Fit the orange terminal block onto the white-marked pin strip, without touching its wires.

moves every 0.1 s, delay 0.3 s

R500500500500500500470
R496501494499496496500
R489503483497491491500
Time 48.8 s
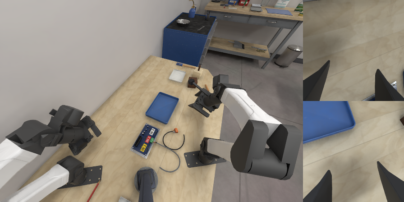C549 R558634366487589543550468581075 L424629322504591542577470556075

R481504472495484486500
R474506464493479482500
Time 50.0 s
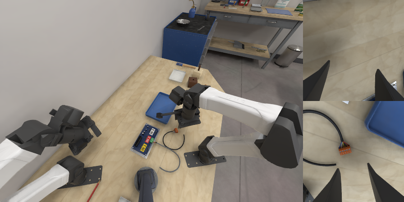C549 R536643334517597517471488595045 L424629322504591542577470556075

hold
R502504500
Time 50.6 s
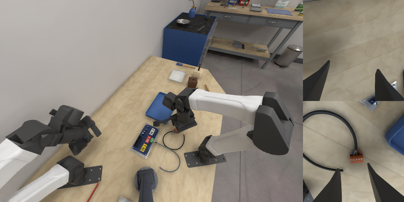C549 R534649329523597511458500591045 L424629322504591542577470556075

R503511505501500494500
R505516506502500491500
R506518505502500490500
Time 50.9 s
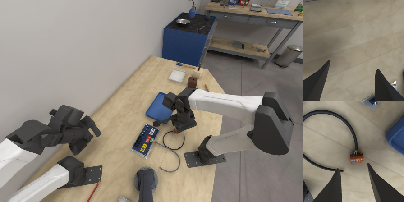C549 R534649329523597511458500591045 L424629322504591542577470556075

R506516504502499491500
R506513503502500493500
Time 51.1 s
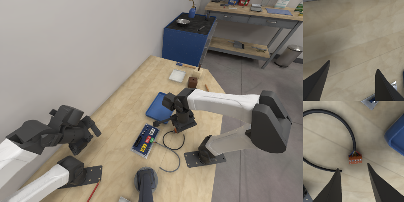C549 R535651330527596512458500591045 L424629322504591542577470556075

R504509502501500496500
R503507502
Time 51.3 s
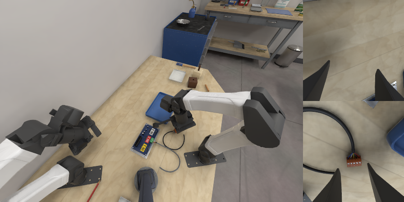C549 R536654331533594513458502591045 L424629322504591542577470556075

hold
hold
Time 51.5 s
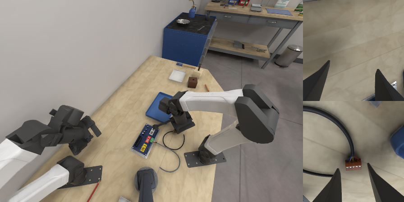C549 R537657332537592514457503590045 L424629322504591542577470556075

hold
R501501501500501499460
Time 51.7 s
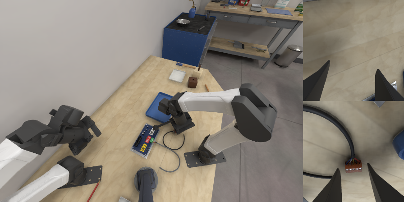C549 R537658332538591514457504590045 L424629322504591542577470556075

R501501501500501499460
R501501501501501500464
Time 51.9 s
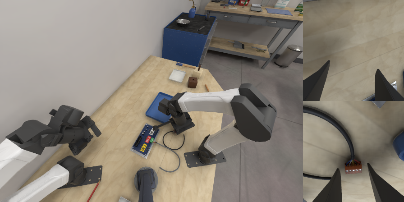C549 R537658332538591514457504590045 L424629322504591542577470556075

hold
R501498501
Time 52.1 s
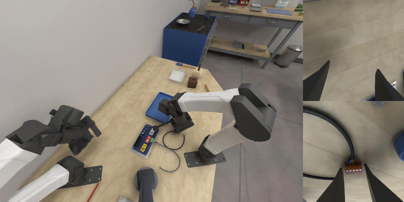C549 R537658332538591514457504590036 L424629322504591542577470556075

R501493501
R501486501
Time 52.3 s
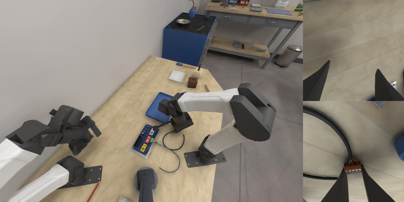C549 R537658332539591514457504590025 L424629322504591542577470556075

R500478502
R500479502501501500500
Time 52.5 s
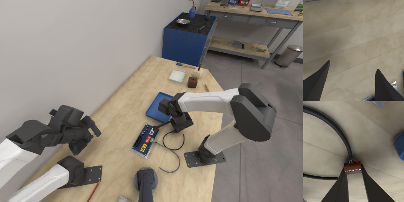C549 R538658332538591514457504590025 L424629322504591542577470556075

R500487502
hold
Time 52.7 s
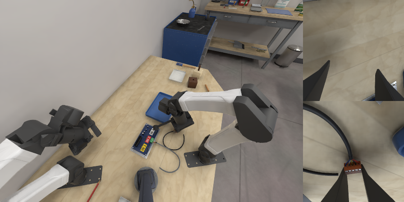C549 R538655332539591514457504590024 L424629322504591542577470556075

hold
hold
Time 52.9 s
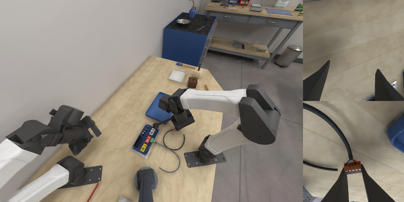C549 R538652332538591514457504590024 L424629322504591542577470556075

hold
R497495501497492502500
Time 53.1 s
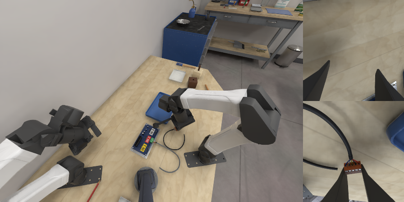C549 R538651332539591514457504590024 L424629322504591542577470556075

R494492500493482503500
R488491499491472505500
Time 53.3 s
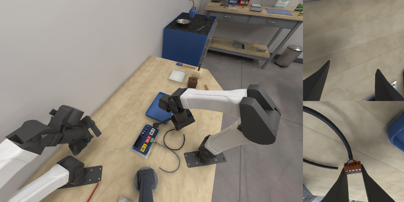C549 R538651332539591514457504590024 L424629322504591542577470556075

R484491499490465507500
R481491499490462507500
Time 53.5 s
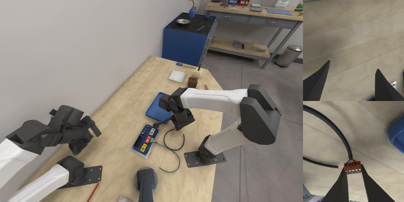C549 R537651332537592514451506587024 L424629322504591542577470556075

R480491499491461507500
R479492499492461507500
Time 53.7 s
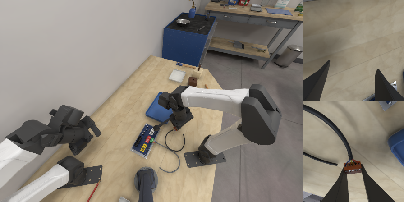C549 R535649331531594514435510575024 L424629322504591542577470556075

R478494498494459507500
R477495498496459507500
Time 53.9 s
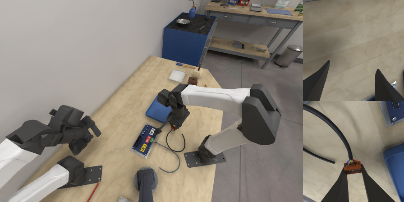C549 R531648331523596515418512556024 L424629322504591542577470556075

R477496498497459506500
R477496499498459506500
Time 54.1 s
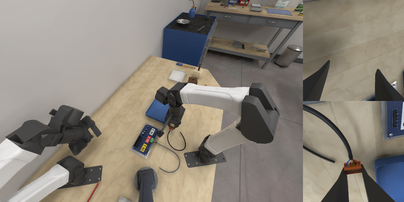C549 R528646331515598514406510532024 L424629322504591542577470556075

R477497499500460507500
R477498499502460507500
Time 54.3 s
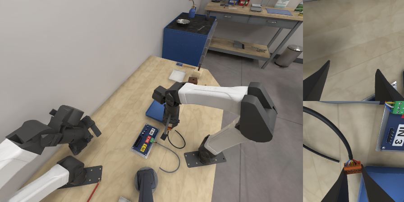C549 R525646330509598515401507512024 L424629322504591542577470556075

R478500499503460507500
R478502499505460506500
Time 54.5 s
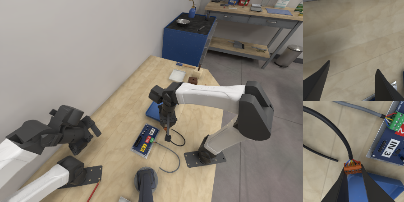C549 R520645330500599514402503478025 L424629322504591542577470556075

R478504499506460507500
R480509498508460506500
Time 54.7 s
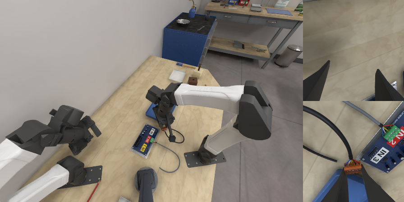C549 R517645329493599515409500459025 L424629322504591542577470556075

R485513498508462506500
R490512498508470505500
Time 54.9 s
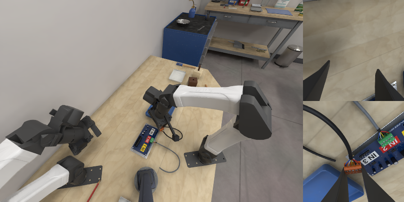C549 R512645329483597515427498432025 L424629322504591542577470556075

R494508499506479504500
R497505500504488503500
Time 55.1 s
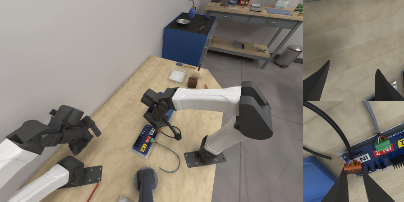C549 R508647329476596514447499415025 L424629322504591542577470556075

R498505500
hold
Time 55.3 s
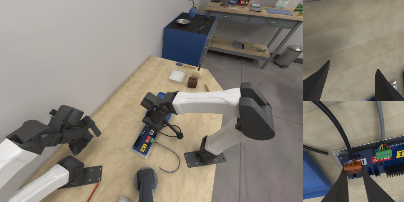C549 R507649329470595514463502407025 L424629322504591542577470556075

hold
hold
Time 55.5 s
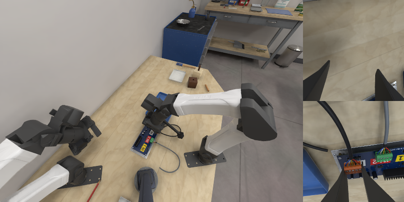C549 R507650329469594514468503405025 L424629322504591542577470556075

R498501499
R496503499499498501500
